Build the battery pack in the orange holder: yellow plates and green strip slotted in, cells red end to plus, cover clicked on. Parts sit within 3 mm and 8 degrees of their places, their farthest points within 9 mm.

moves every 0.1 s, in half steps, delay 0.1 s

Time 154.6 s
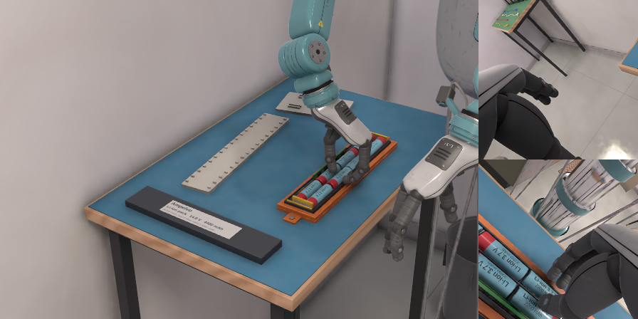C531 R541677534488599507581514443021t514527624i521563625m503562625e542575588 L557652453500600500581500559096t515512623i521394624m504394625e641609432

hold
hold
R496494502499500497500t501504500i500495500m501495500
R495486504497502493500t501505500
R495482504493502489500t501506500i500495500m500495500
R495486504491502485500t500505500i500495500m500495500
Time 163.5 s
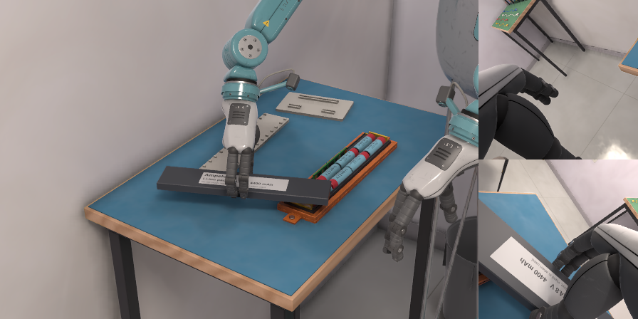C531 R500671521499600498487498401054t515510625i521578626m504579625e542579584 L557652454500600500581500559096t515512623i521394624m504394625e641609432

R558500536501460498500
R559500534501460498500
R559502534500460500500
R559500534500460500500
R558500536500460500500
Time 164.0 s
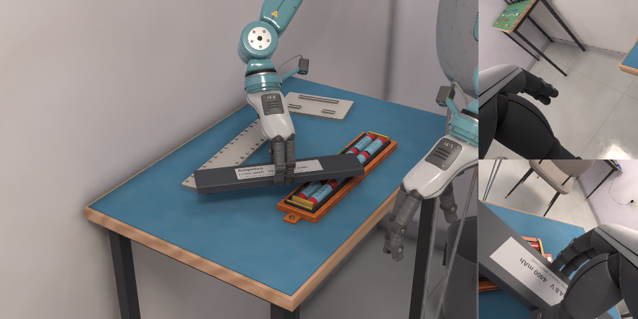C531 R516672530500600498524498403054t515510625i521578626m504579625e545575589 L557652453500600500581500559096t515512623i521394624m504394625e641609432

R556500535500460500500
R556500535500462500500
R558500536501462498500e509488512
R559502534501460498500
R557504533500460500500
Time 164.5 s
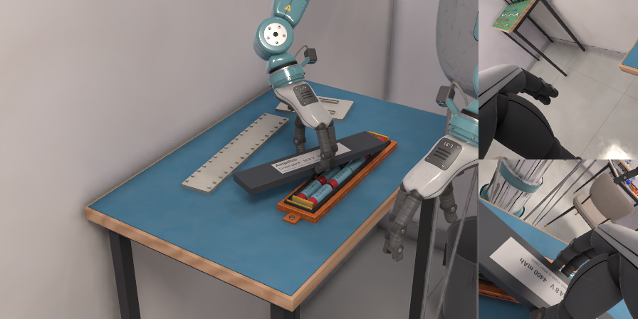C531 R532672540501600498558498418054t515510625i521578626m504579625e547571593 L557652453500600500581500559096t515512623i521394624m504394625e641609432

R553502533500462500500
R549502531500466500500
R535502519500476500500
R523502512501484498500
R510500506
